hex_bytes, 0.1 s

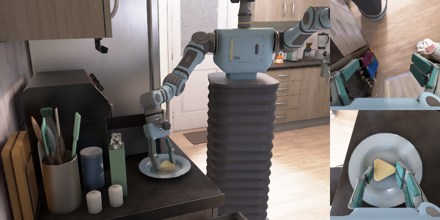R -13 468 942, 21 93 -32, -84 0 -55, 55. L 571 164 902, 0 100 0, 100 0 -5, 120. Camera 500, -1 28 96, 100 2 0

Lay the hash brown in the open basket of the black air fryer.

8388097A68177DD806909800800800800800800000
